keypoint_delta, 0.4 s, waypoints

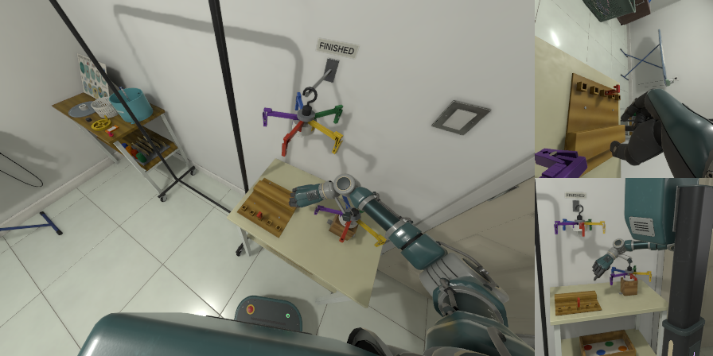R 121 651 372, -25 85 47, -93 -6 -37, 22, tips 15 21 124, 15 73 126, 6 43 74, -10 40 66, -22 39 59. Base. Camera 788, 0 80 60, 100 0 0

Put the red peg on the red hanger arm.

R400526497453503477468502439t500500500i499500500m500500500r500500500l500500500 B500500500
